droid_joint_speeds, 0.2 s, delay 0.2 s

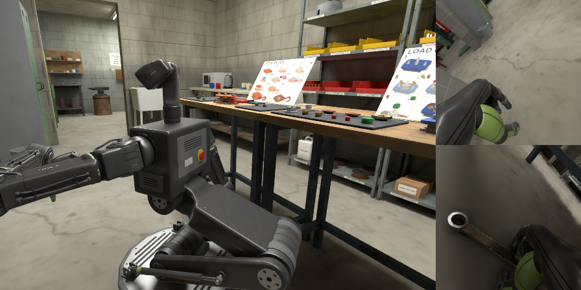R joints -22 10 17 31 -100 -19 165, -2 -465 -4, 0 0 -100, 21 -98 0, 22, tips 16 21 107, 17 72 108, 6 43 74, -10 40 66, -21 39 60. L joints 78 75 -79 128 70 -58 31, 417 240 563, 0 -1 -100, -89 45 0, 15, tips 15 -26 125, 15 -67 125, 7 -44 74, -10 -41 66, -21 -39 60. Torso joints 9. Base. Camera -512 712 996, 42 -87 -26, -90 -44 1

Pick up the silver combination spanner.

[0.00, 0.00, 0.00, 0.00, 0.00, 0.00, 0.00, 0.87, -0.002, 0.001, -0.005, 0.004, -0.019, 0.000, 0.000, 0.000, 0.000, 0.000, 0.000, 0.000, 0.000, 0.000, 0.000, 0.00, 0.00, 0.00, 0.00, 0.00, 0.00, 0.00, 0.85, 0.000, 0.000, 0.000, 0.000, 0.000, 0.000, 0.000, 0.000, 0.000, 0.000, 0.000, 0.000, 0.000, 0.000, 0.000, 0.000, 0.000, 0.000, 0.00]
